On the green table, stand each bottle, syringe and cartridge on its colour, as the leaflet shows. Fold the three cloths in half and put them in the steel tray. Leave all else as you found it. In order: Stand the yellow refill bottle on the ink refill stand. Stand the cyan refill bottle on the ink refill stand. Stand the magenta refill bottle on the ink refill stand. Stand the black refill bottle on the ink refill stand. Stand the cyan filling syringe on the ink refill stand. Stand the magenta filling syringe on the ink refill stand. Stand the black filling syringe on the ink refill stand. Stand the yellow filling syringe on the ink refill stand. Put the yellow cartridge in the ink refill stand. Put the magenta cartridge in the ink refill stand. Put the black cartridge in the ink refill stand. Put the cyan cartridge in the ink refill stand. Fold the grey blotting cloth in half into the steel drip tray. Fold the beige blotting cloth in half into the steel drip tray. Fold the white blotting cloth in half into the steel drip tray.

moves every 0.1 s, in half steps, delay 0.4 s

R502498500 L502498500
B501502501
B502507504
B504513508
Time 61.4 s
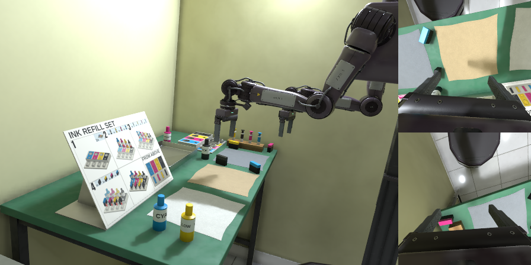C514 R622592634500600500441500419110e707540601 L536585560500600500441500419110e616535520

B507520512
B509527516
B510534519
B512539523
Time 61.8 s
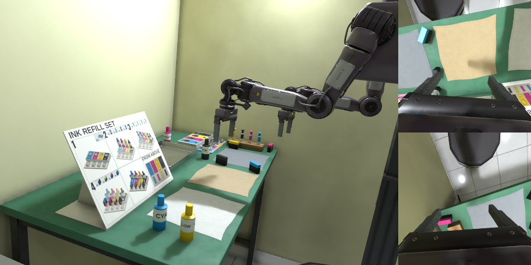C514 R619592632500600500442500419110e704540599 L534584557500600500442500418110e614535518

B514544526
B515548528
B515552531
B516556533
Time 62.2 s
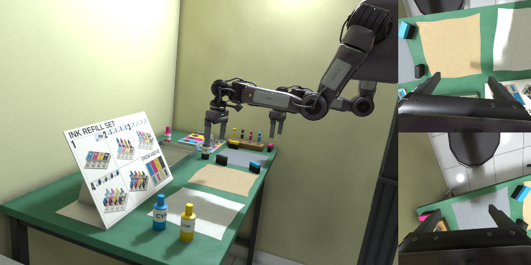C514 R602592618500600500447500415110e689540591 L521585538500600500447500415110e603535504

B517559535
B518561536
B519562537
B519563537
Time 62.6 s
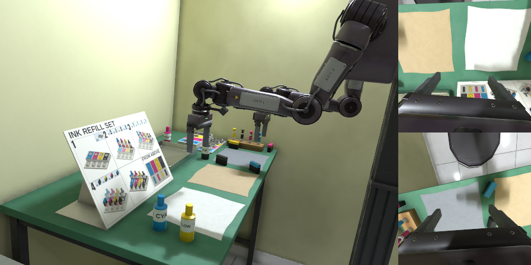C514 R577592595500600500455500411110e665540576 L503585508500600500455500410110e589535481

B519563537
B518562536
B518560535
B517558534
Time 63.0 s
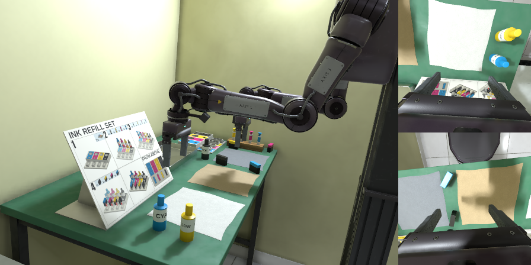C514 R549592563500600500466500406110e640540555 L486585469500600500466500406110e574535453

B516554532
B515551530
B515547528
B513542525
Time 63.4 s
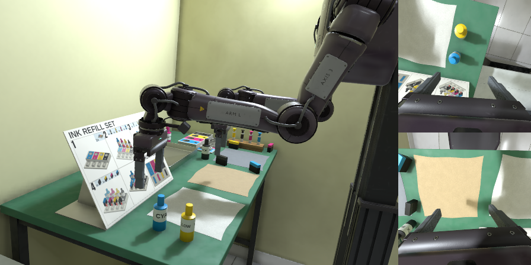C514 R523592526500600500477500403110e617540532 L472585424500600500478500403110e563535423

B511536521
B510530518
B508524515
B506518511
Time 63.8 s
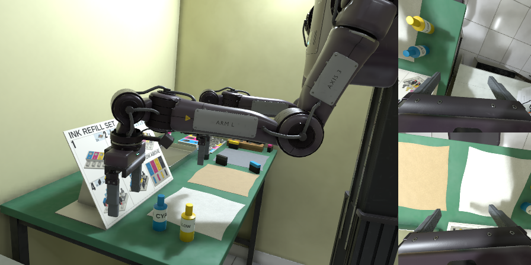C514 R510592502500600500485500401110e601540513 L467585397500600500485500401110e557535399

B503512506
hold
hold
hold
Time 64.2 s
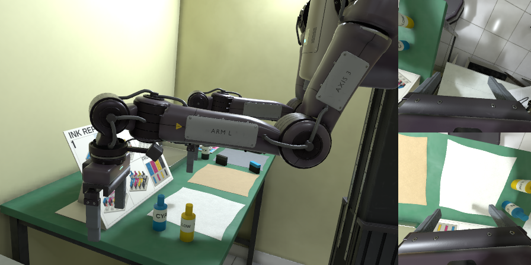C514 R503592487500600500489500401110e593540501 L464585380500600500490500401110e554535386

hold
hold
hold
hold
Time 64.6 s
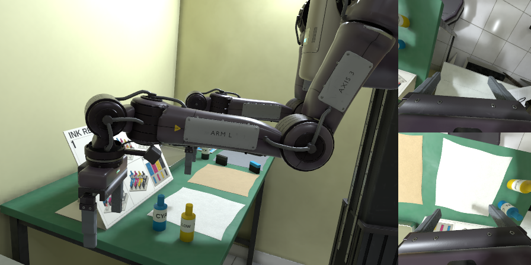C514 R503592486500600500490500401110e592540500 L465585379500600500490500401110e554535385

hold
hold
R503500494500498500460
R504500481500494500500
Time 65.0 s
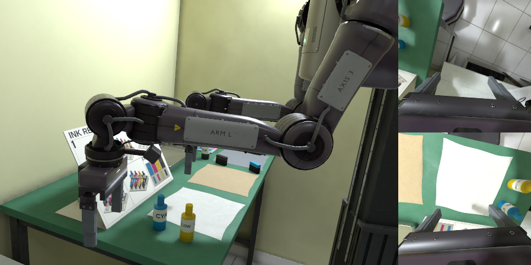C514 R502592486500600500490500401110e592540500 L464585378500600500490500401110e554535385

R506500467500490500500
R506500453500488500500
R508500437500484500500
R509500426500480500500
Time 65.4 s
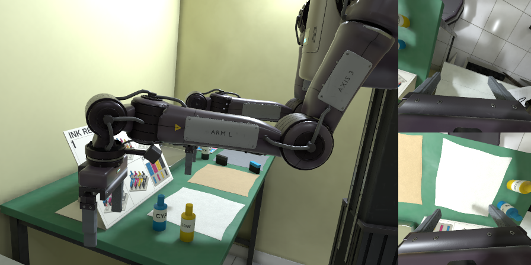C514 R503592484500600500492500400106e592540500 L465585379500600500490500401110e554535385

R511500424498478500500
R511502422498478500500
R511502422500480502500
R511502422500480502500
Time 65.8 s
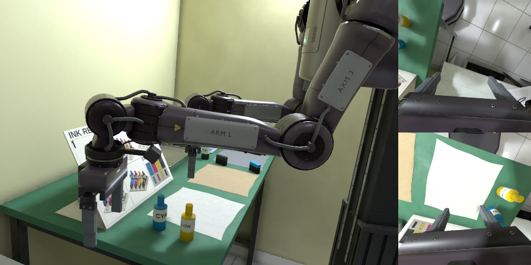C514 R504592470501600501504501400070e590540499 L464585378500600500490500401110e554535385

R507506425498480500500
R501512429498482500500
R497516440498486500500
R494516454500490500500
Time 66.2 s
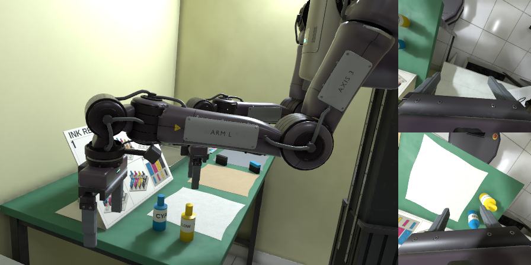C514 R506593453500600501520501402070e586540497 L464585378500600500490500401110e554535385

R494512470500494500500
R496510484
hold
R502500500
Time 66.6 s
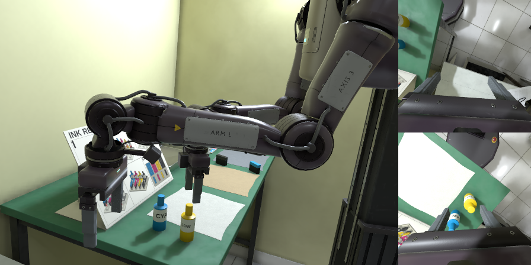C514 R505597438500600501532501405070e580539491 L464585378500600500490500401110e554535385

hold
hold
hold
hold
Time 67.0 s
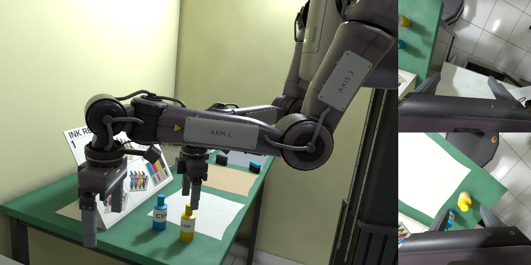C514 R504598437500600500532500405070e578538489 L464585378500600500490500401110e554535385

hold
R504498503
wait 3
R502504502
R502512502
R502522502
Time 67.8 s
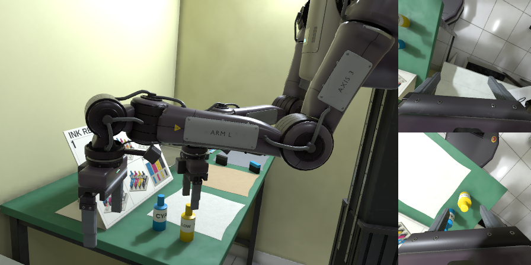C514 R504598437500600500532500405070e578538489 L464585378500600500490500401110e554535385

R502532502
R502542502
R502548502
R500546502
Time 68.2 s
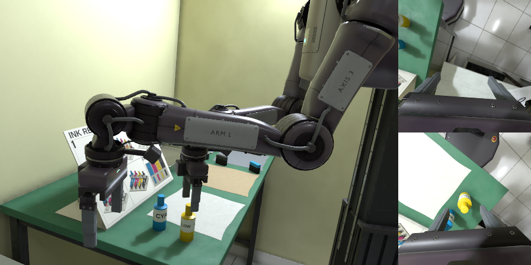C514 R504601437500600500532500405070e578538489 L464585378500600500490500401110e554535385

R500536502
R502524502
R502514504
R502506504e492498503
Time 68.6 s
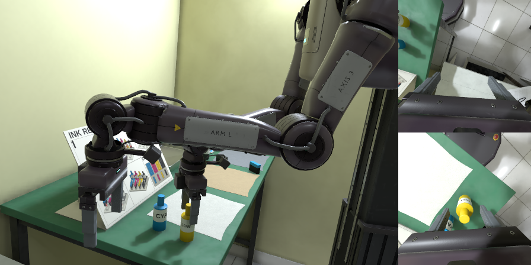C514 R504612437500600500532500405070e577538488 L464585378500600500490500401110e554535385

Re493498505
hold
hold
R502498500498500500495
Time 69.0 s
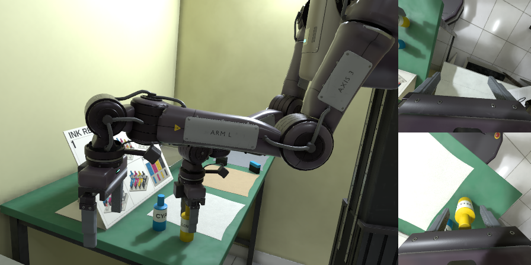C514 R504615437500600500532500405070e576538488 L464585378500600500490500401110e554535385

hold
R502498502500498500495
hold
hold
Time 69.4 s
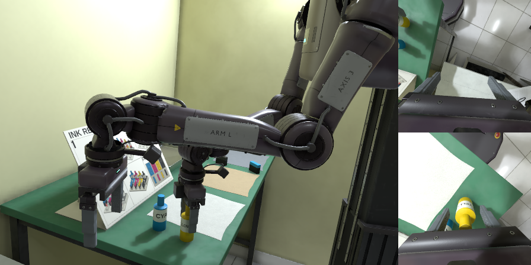C514 R504616437500600500532500405070e576538488 L464585378500600500490500401110e554535385

R502500502500502500495
hold
R502498500500500500495
hold
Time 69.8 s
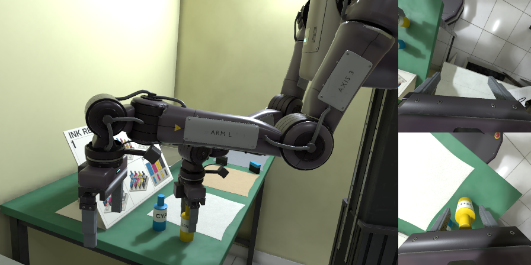C514 R504615437500600500533500406065e576538488 L464585378500600500490500401110e554535385

R502498502500500500495
hold
R502498502500500500495
hold
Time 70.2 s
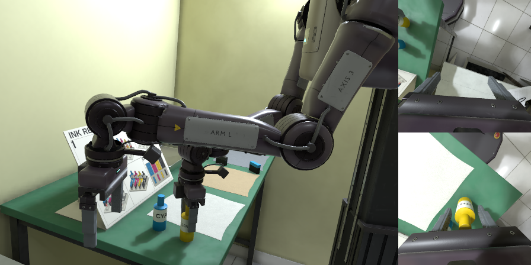C514 R504616437500600500532500405060e576537488 L464585378500600500490500401110e554535385

R502498502500500500495
hold
R502500502498500502495
hold
R502498502500500500495
R502498502
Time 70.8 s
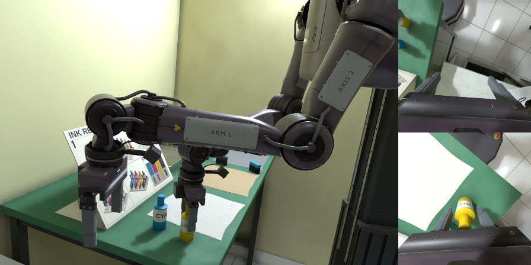C514 R504615437501600500532500405055e576537488 L464585378500600500490500401110e554535385

R502498502500500500495
hold
hold
R502498502500500500495
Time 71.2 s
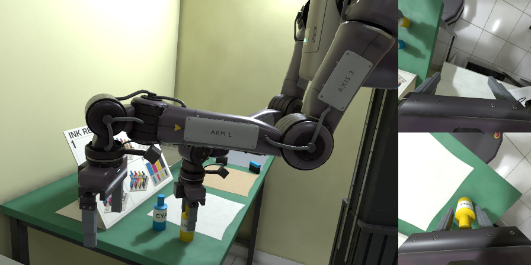C514 R504616437500600500532500405050e576538488 L464585378500600500490500401110e554535385

hold
R502500502500500500495
hold
R502500502500500500495
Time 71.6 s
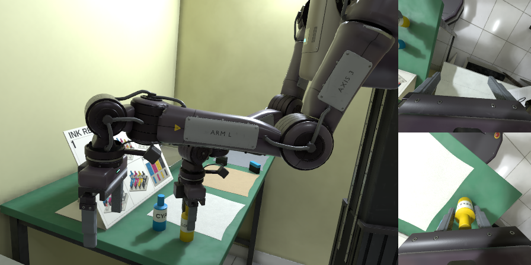C514 R504615437500600500532500405040e576538488 L464585378500600500490500401110e554535385

R502500502500500500504
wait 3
Re487498510
Re478498517
Re474496515
Re471492514
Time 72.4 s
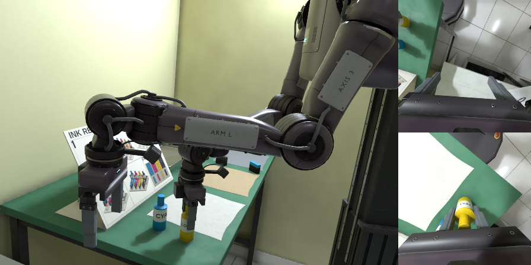C514 R504615437500600500532500405039e576537488 L464585378500600500490500401110e554535385

Re469490512
Re465490512
Re463488513
Re461484511
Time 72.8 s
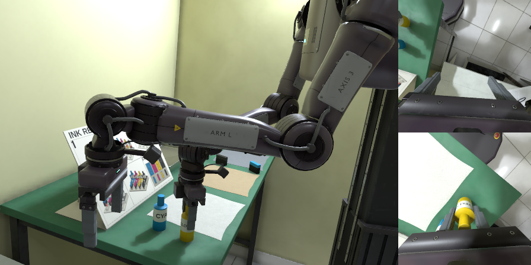C514 R504615437500600500532500405039e571537492 L464585378500600500490500401110e554535385

Re457482511
Re455480512
Re453478510
Re453474510
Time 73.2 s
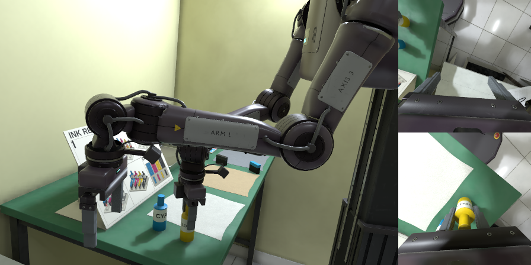C514 R504615437500600500532500405039e564535494 L464585378500600500490500401110e554535385

Re453472508
Re452470506
Re454468506
Re456466503
